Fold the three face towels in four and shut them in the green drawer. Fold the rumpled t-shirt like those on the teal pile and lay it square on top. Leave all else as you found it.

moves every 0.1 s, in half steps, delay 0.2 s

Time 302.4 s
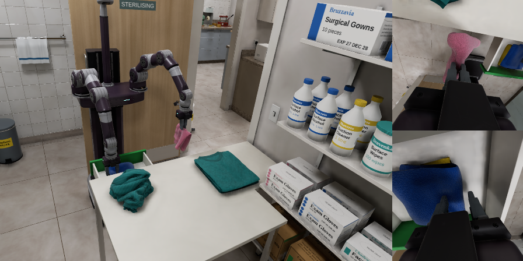C528 R403771582501600500416501445049e382651605 L503708635500600500414500449010e464605670

hold
hold
hold
R500500502500500502500
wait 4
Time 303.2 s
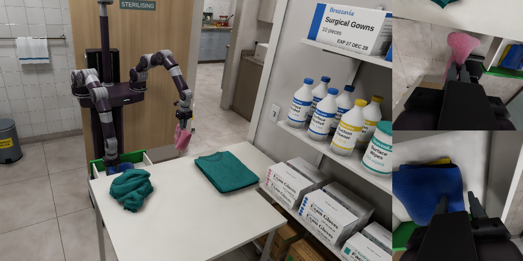C528 R403771582500600500416500445049e383651605 L503709635500600500414500449010e464605670

R498490502498500500540
R496480501498500500540
R498470500500500498527
R498462500
R496456499
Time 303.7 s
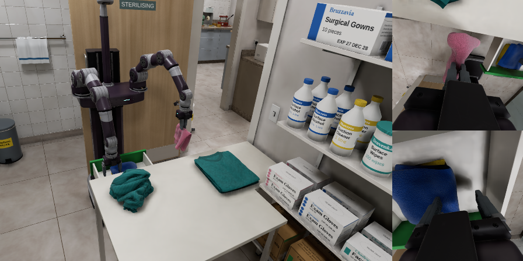C528 R402769582500600500416500445094e382648606 L503709635500600500414500449010e464605670

R494454499
R494448499
R494440499
R488428500
